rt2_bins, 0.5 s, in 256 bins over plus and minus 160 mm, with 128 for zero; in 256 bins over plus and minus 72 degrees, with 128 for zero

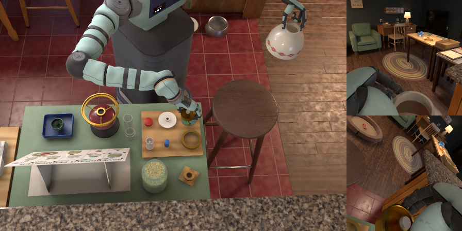R 523 -246 279, 1 0 -100, 87 50 0, 47, tips 12 8 104, 18 68 105, 3 67 105. L 560 223 466, 50 -52 -70, -72 -69 0, 33, tips 12 -7 104, 12 -69 105, 5 -38 52. Base. Camera 909 -716 1432, -32 32 -89, 65 76 4

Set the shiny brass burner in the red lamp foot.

0 128 128 128 128 128 128 153 128 128 128 128 128 128 128 128 128 129 128 128 128 128 128 198 128 128 128 128 128 128 128 128 128 125 129 124
